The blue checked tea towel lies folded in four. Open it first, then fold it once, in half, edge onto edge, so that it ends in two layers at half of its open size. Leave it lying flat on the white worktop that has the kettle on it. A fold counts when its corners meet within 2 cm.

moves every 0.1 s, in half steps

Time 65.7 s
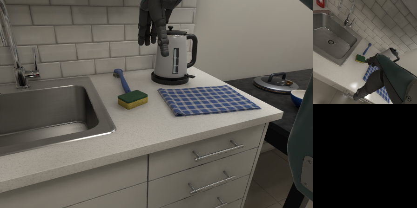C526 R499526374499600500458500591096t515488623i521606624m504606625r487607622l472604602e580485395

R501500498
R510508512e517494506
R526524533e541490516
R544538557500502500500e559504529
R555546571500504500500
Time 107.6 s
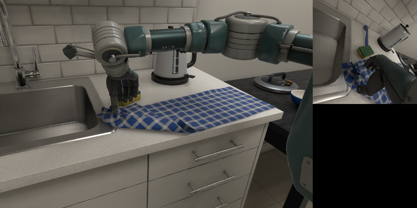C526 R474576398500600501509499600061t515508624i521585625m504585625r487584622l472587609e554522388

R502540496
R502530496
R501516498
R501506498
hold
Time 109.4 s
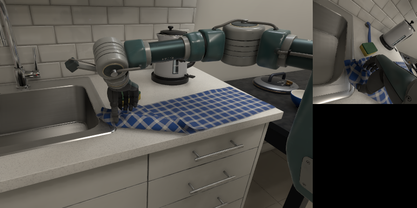C526 R475582398500600501508499600053t515512625i521580625m504580626r487580622l473582609e554525388

Rt500504500i500495500m500495500r500495500l500495500
Ri500495500m500495500r500495500l500495500
Rt500504500i500495500m500495500r500495500l500495500
Rt500504500i500495500m500495500r500495500l500495500
Rt499505500i500495500m500495500r500495500l500495500
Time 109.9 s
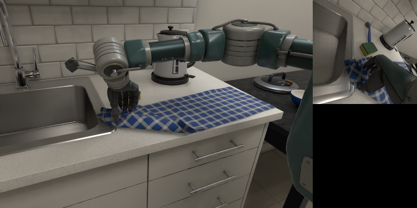C526 R475582398500600501508499600042t516517625i521574625m504574626r487574622l472575609e554525388

Rt499505500i500495500m500495500r500495500l500495500
Rt500505500i500495500m500495500r500495500l500495500
Rt500506500i500495500m500495500r500495500l500495500
Rt500506500i500495500m500495500r500495500l500495500
Rt500506500i500495500m500494500r500495500l500495500
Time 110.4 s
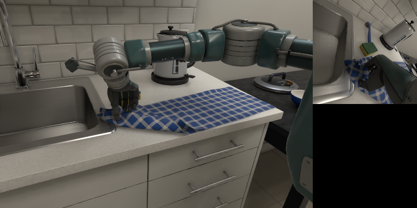C526 R475582398500600501508499600025t515525625i521565626m504565626r487565622l472567609e554525388

Rt500507500i500495500m500494500r500495500l500495500
Rt500507500i500494500m500494500r500495500l500495500
Rt500506500i500494500m500494500r500495500l500495500
Rt500507500i500494500m500494500r500495500l500495500
Rt500507500i500494500m500494500r500495500l500495500
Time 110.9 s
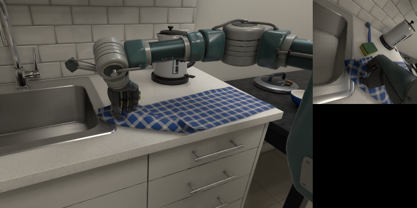C526 R475582398500600501508499600007t515534625i521557626m504556626r487558622l472559609e554525388

Rt500507499i500494499m500494499r500495500l500495500
Rt500507499i500493499m500494499r500495500l500494500
Rt500508499i500494499m500494499r500494500l501494500
Rt500504499i499494499r500494500l501494500
Rt500506498i499495499m500498499r500495500
